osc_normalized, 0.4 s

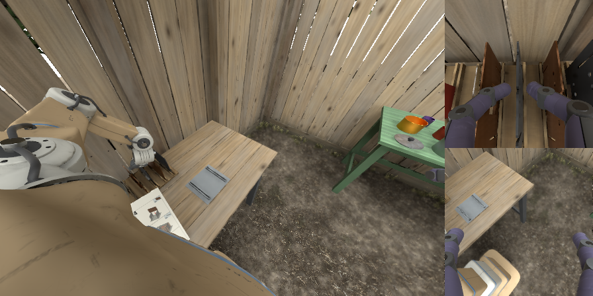R 362 -168 615, 49 47 -73, 62 -78 -8, 126, tips 0 -74 146, 0 74 147. L 209 677 164, 1 67 -74, 100 -2 -1, 18, tips 0 17 146, 0 -17 146. Base. Head 36 46. Camera 79 49 772, 56 41 -72, 59 -81 0

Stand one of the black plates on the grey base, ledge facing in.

[0.002, 0.001, 0.000, 0.000, 0.000, 0.000, -1.00, 0.000, 0.000, 0.000, 0.000, 0.000, 0.000, -0.002, 0.004, -0.225, 0.000, 0.000, 0.000, 0.92, 0.000, -0.036, 0.000, 0.000, 0.040, 0.001, 0.000, 0.000, 0.000, 0.000, 0.000]
